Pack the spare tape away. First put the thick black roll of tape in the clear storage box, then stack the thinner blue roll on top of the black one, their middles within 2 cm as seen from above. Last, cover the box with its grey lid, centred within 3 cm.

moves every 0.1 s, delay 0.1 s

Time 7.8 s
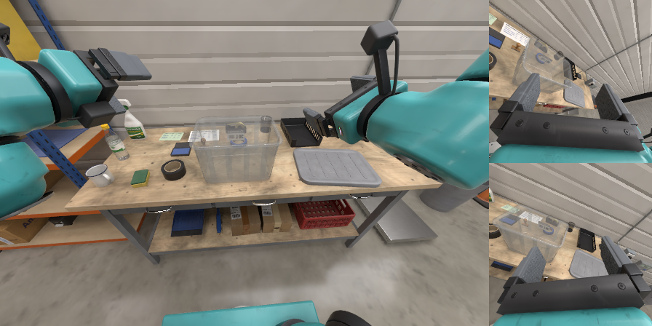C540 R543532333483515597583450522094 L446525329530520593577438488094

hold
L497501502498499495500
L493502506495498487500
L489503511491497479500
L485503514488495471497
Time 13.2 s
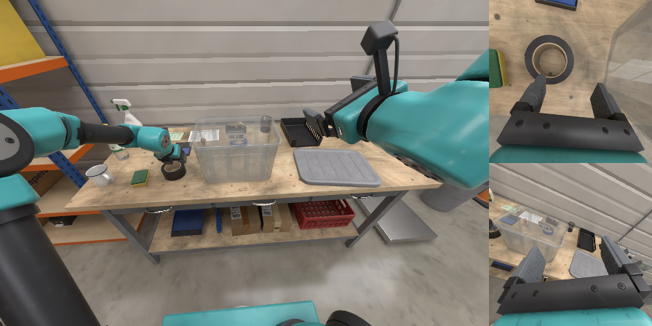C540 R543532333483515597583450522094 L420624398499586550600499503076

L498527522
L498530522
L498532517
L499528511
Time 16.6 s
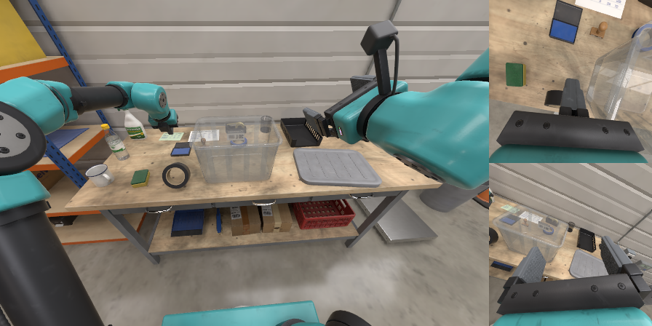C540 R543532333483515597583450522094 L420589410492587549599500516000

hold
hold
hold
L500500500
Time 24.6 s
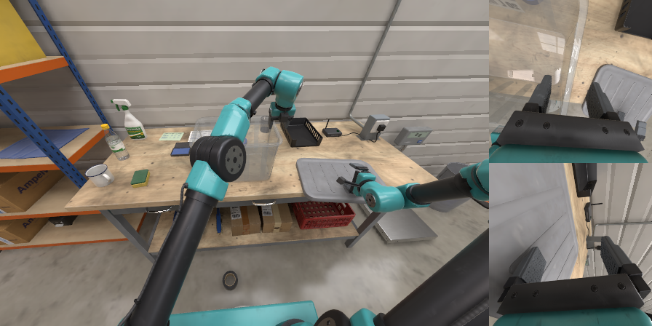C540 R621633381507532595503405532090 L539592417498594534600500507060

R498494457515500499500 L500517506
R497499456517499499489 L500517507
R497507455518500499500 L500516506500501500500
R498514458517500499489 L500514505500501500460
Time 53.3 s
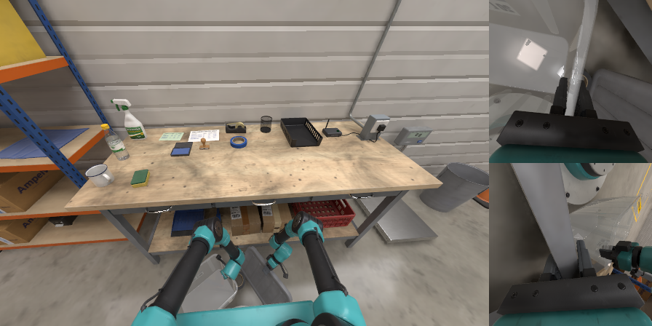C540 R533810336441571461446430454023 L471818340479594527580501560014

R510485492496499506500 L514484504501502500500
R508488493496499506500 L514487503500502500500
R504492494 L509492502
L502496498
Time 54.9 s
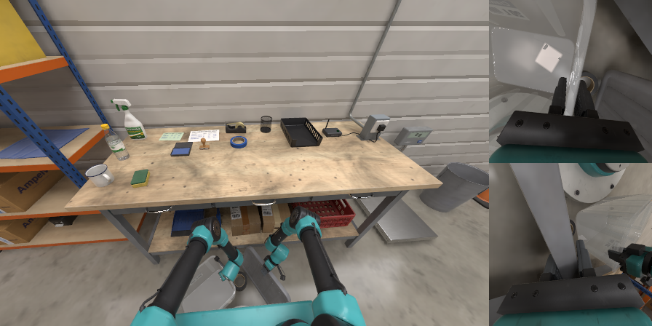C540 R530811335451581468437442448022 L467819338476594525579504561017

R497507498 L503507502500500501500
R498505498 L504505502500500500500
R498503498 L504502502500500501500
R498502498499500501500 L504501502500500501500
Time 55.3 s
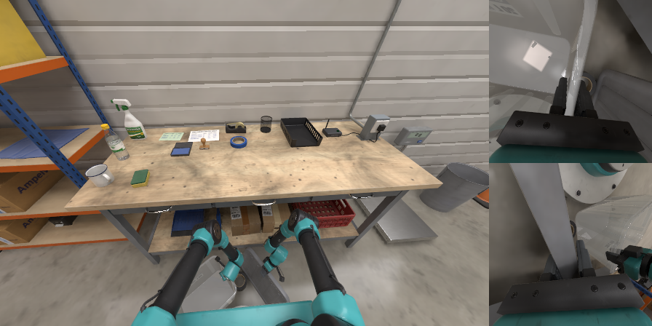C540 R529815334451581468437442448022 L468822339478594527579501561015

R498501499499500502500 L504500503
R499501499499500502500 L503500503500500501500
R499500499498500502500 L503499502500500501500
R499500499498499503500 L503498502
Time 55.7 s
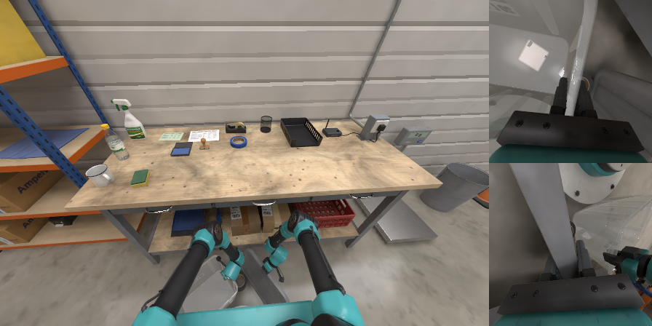C540 R529815334450580467438440449022 L470823340479594527579500561014

R499499499497499504500 L502498502500500500500
R498499498496498506500 L502498502
R498498497495497507500 L502498502501499500500
R497498495495497507500
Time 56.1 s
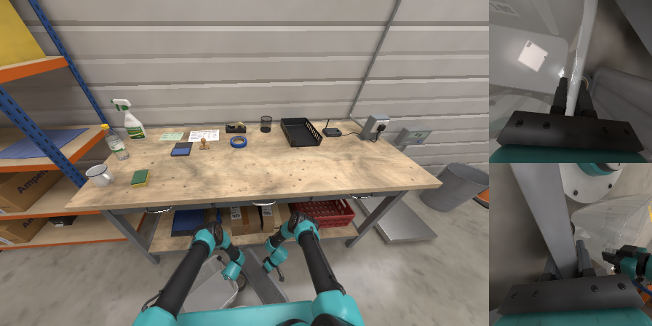C540 R529815335448578466439438450022 L471823340479594527580500560014

R497498495495497507500
L501498503501499500500
hold
R497499494
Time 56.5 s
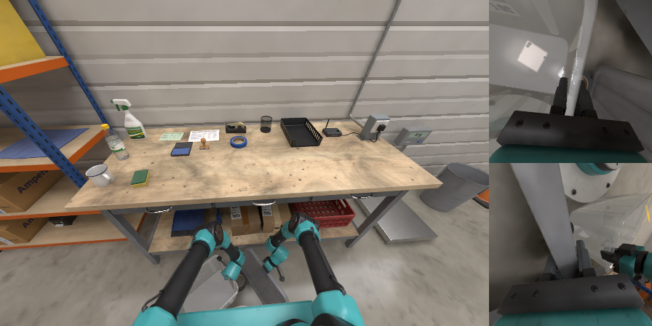C540 R529815335446577466440437450023 L471823340480594527580500560014

hold
hold
hold
hold
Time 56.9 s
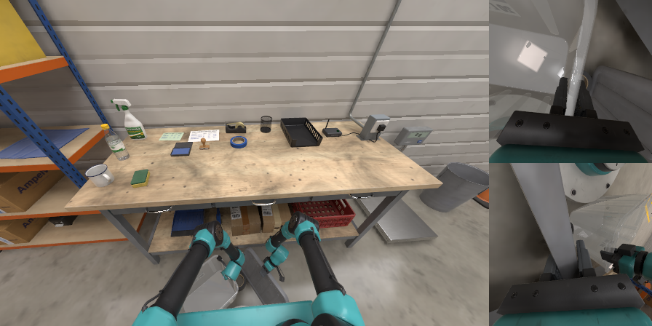C540 R529815335446577466441437450023 L471823340480594527580500560014

L501497503
L501497503502499500500
R497499495495496506500
L501497503
R497497494 L501495503
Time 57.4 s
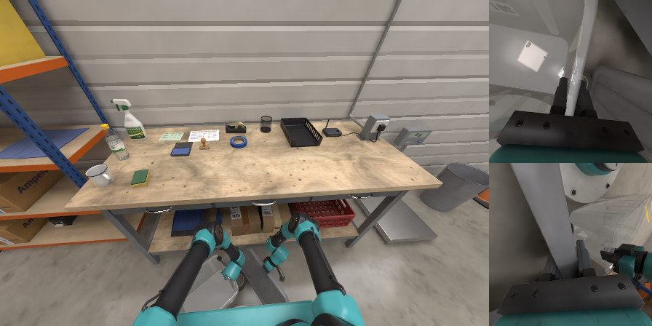C540 R529815335446577466441437450023 L471823340480594527580500560014

R497496494 L501494503
R497494495 L501493503
R497493495 L501492502
R497492495 L501490502
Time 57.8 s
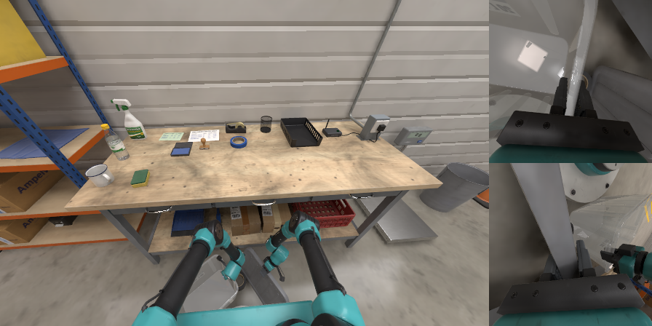C540 R529814335446577466441437450023 L471822341480594528580499560014

R497492495 L501490503
R497492495 L501490503
R497493494 L501491503
R497494494 L501493503
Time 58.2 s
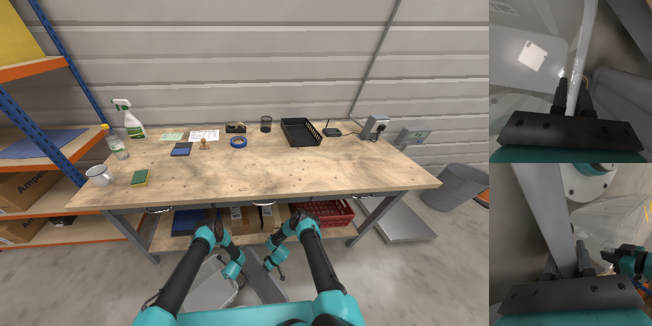C540 R529811335446577466441437450023 L471818340480594528580500560014

R497495495 L501494503
L501495502502499499500
hold
R496498494494496506500
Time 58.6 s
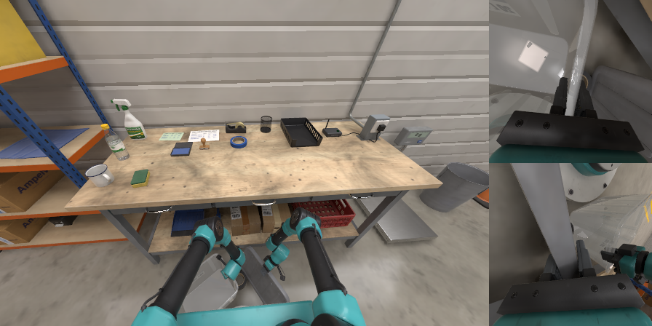C540 R529810335446577467440437450023 L471818340481594528580498560014

hold
hold
hold
hold
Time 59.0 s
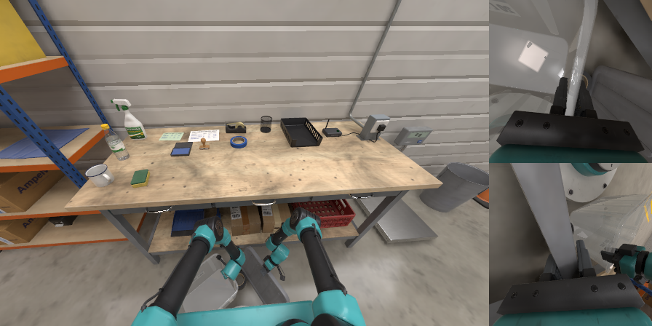C540 R529810335446577466440437450023 L471818340481594528580499560014

R500497494494497506500 L505496504501499500500
R504495493495498506500 L509494506501501500500
R509494493495500506500 L514492508502502500500
R512492493495501506500 L518491509502503499500
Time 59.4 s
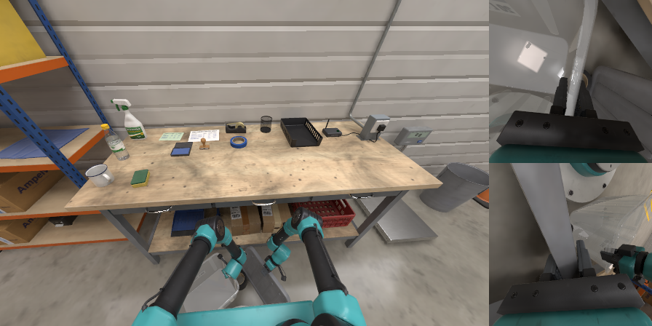C540 R532809334445577468439437452023 L474816342481594529582499558014

R516490491495502506500 L523489510501504499500
R519488490495503507500 L527486511500506499500
R520487490495504507500 L528485510501506499500
R520486491496504507500 L529485510501506499500
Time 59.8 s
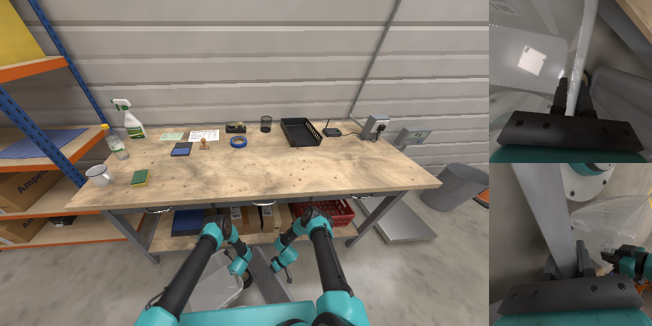C540 R541805332443577473435437458023 L485812345483594530587499550014

R520485489496503507500 L530484508501506499500
R522486492498505503500 L527483505499506501500
R523485492500506500500 L526483502498506503500
R522484491500506500500 L525481500498506504500
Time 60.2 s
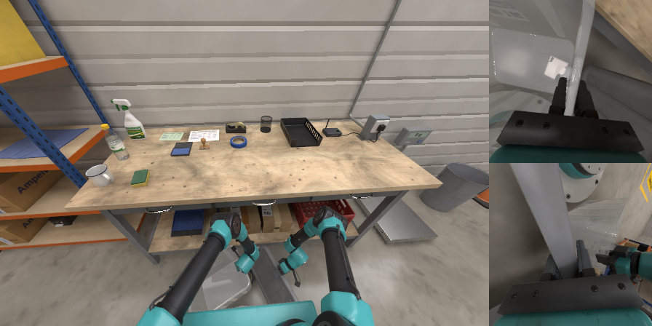C540 R550798327436573475436432465022 L498806348492594533591493542017

R522483491500506500500 L524480499498506505500
R521482490499505501500 L523480499498505505500
R521481488499505501500 L523480496499505504500
R520481488500505500500 L523480494499505503500
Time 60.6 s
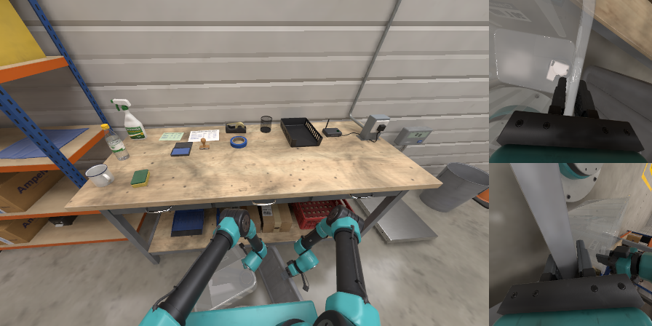C540 R559792323435573479433432470022 L507799347492594533593495535017

R519481487500504500500 L522479493499505504500
R518480487500503501500 L519478492499504505500
R518479486500503501500 L518478491499503504500
R516479485 L518477490499503503500
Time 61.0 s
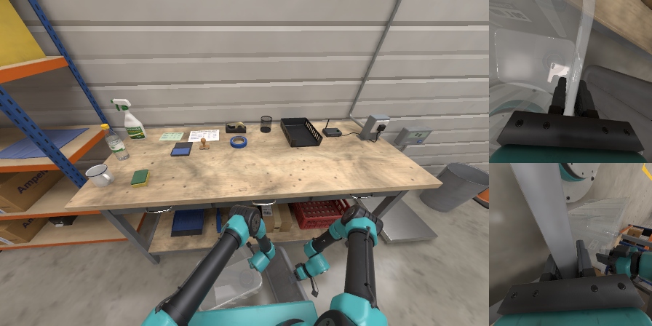C540 R568782317433573484431432474022 L518790344495594533596495529017

R515479484499502500500 L516477487
R514479484499502500500 L515477486500502504500
R514478484500502501500 L514477485500502504500
R513478484 L513477484499502504500
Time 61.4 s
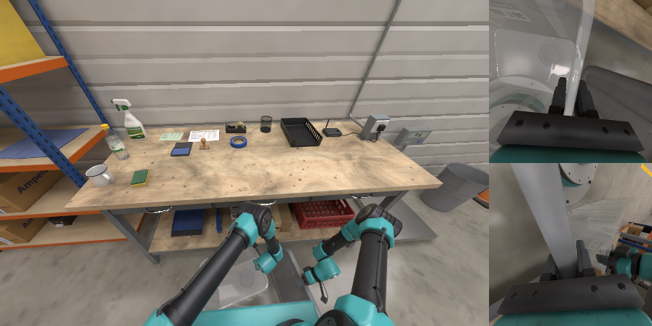C540 R574774310433573486431432476022 L525782339496594534596494527017

R512478484500501501500 L512476485499502504500
R511479485 L511477486
R510481487500501500500 L509480488499502504500
R508485490 L506483490
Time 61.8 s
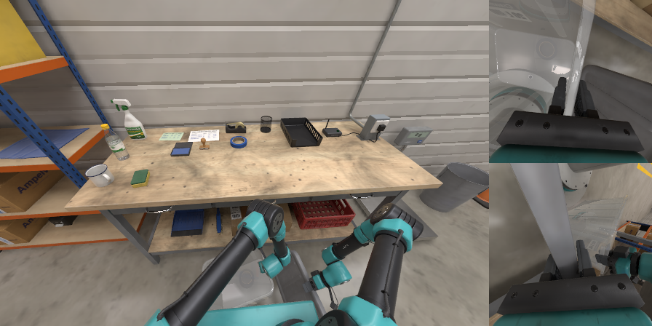C540 R579765304433573487431432477022 L531772333498594533597494525017

R506489493499501500500 L505487494
R503492495 L503491495500501503500
L500494496
R501498500500500501500
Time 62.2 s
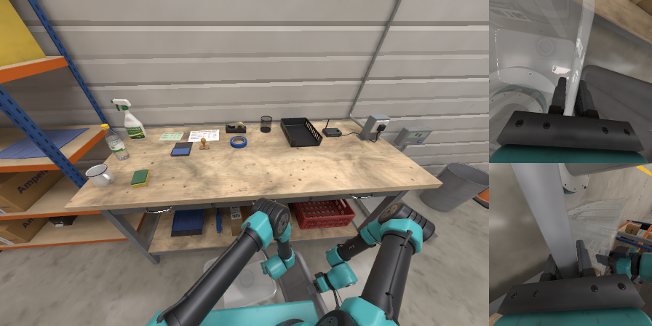C540 R581760300433573487430432478022 L533768331498594534597493523017

R501499500 L498498499500500505500
hold
hold
hold
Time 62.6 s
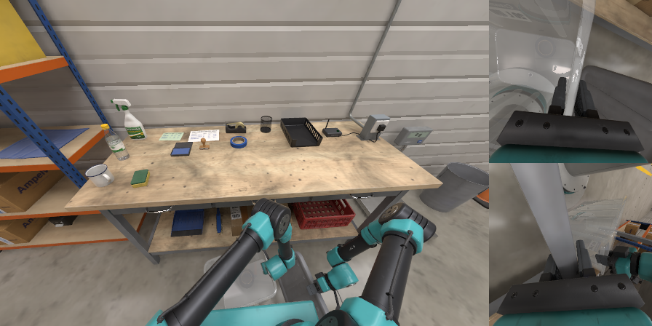C540 R581760300433573487430432478022 L534768331498594534597494523017

hold
L498498499500500503500
hold
L496498499
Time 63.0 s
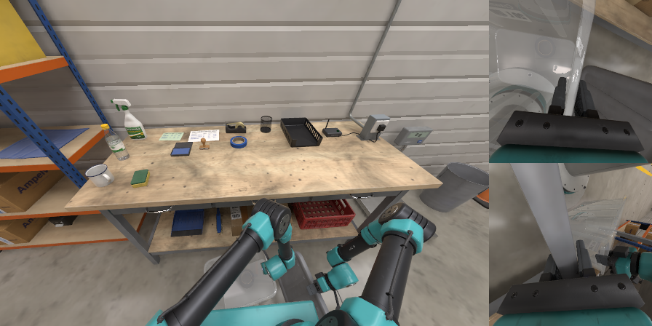C540 R581760300433573487430432478022 L534768331498594535597493523017

L497498499499500505500
hold
hold
R496506506500499500500 L488502502499499506500
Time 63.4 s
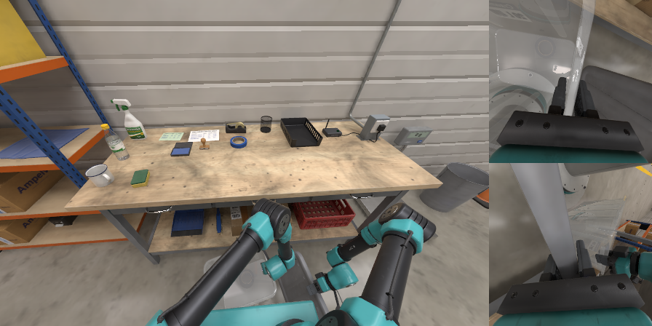C540 R581760300433573487430432478022 L533768331497594534597494523017

R492512512501498499500 L480507506499497506500
R489515515501497498500 L475511507499496506500
R488517516500496498500 L473512507498496507500
R486519518500496498500 L470513508498495507500
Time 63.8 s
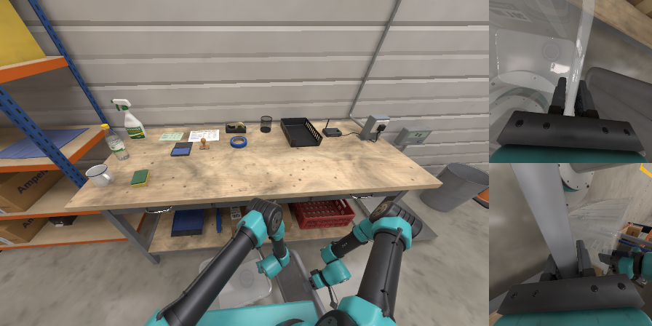C540 R577767307435575485429434474022 L524774334493594534596498527017

R484521520501496497500 L467515509498494507500
R481525522501495497500 L463519509498494507500
R478528523501495497500 L460522508497494508500
R475529523501495497500 L460524506497494508500
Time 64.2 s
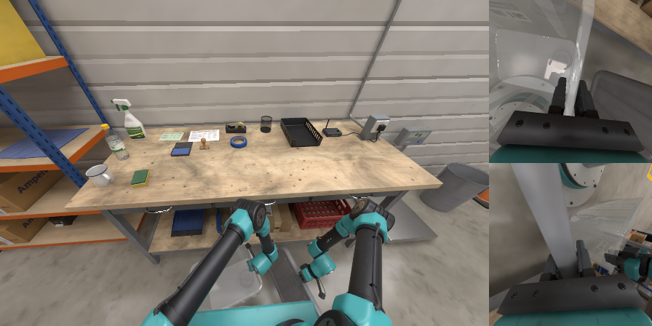C540 R568778316440578481428438469022 L509783339485594532594502535018

R473530522501495497500 L460527504497493507500
R471531519501496498500 L463529502498494506500
R469531517501496499500 L465531498497495506500
R472531514500496499500 L468531498497495506500
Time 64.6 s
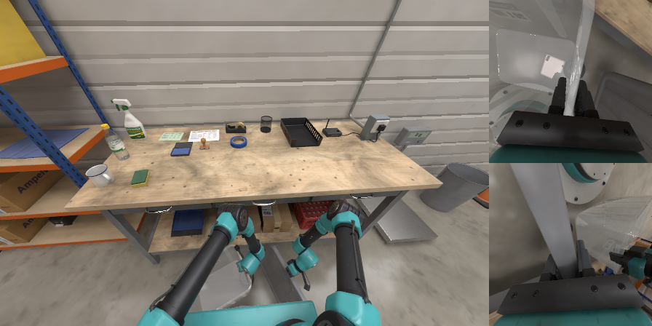C540 R557791324444580479429440463022 L495795341481593530591505542018

R476532511500497499500 L471531500498495506500
R483531508501498499500 L477528501498497505500
R488528505 L481526502498498504500
R492523502500499500500 L485522502
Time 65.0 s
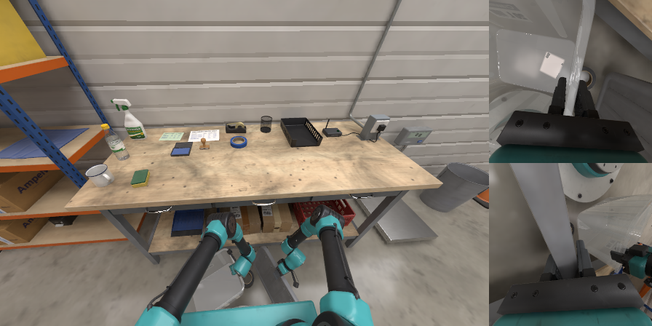C540 R548805329446581477429442460022 L484810342478593529588506547018

R493519501500499500500 L487519501498499503500
R493514500 L489516501499499502500
R493509499500499500500 L490513499500499501500
R491506500500497500500 L492511499500500499500
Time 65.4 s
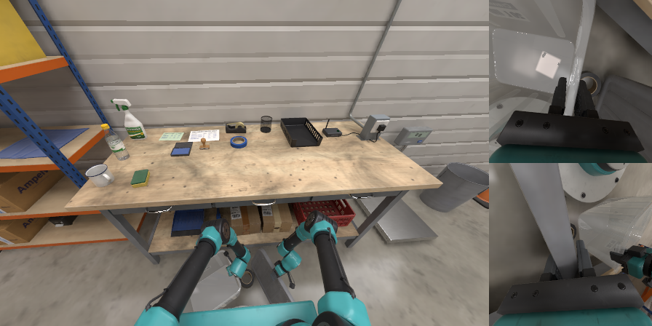C540 R545813329447581476430442459022 L478819344479593529587505548017

R487504501500496500500 L493508498500500499500
R486502503500495500500 L495504498500500500500
R486500504500494501500 L497502498500500501500
R486500504500494502500 L498500498500500501500
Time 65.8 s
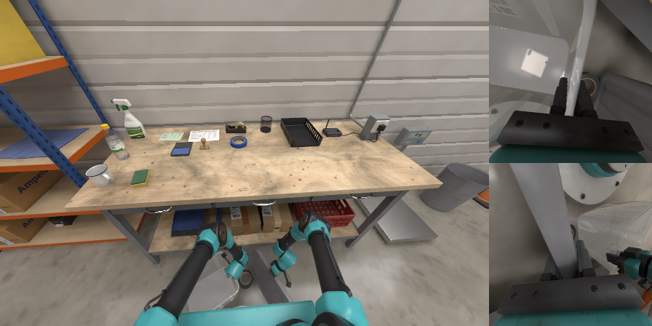C540 R539814330449582473432442454022 L476823343482593531588501548014

R486500504500494501500
R487500502500495501500 L500499499500500501500
R488500502500495501500 L501499500500500500500
R492500501499496503500
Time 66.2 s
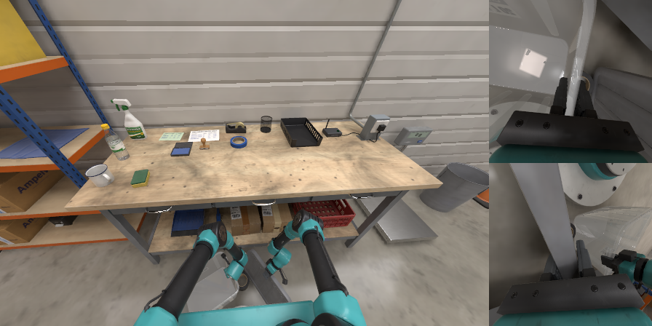C540 R533815332450581469437442449022 L476823343482593531588500548014

R495499501497497504500
R496499499496497506500 L501499501500500499500
R497499497495497507500
R498498495494497507500 L502498502501499499500
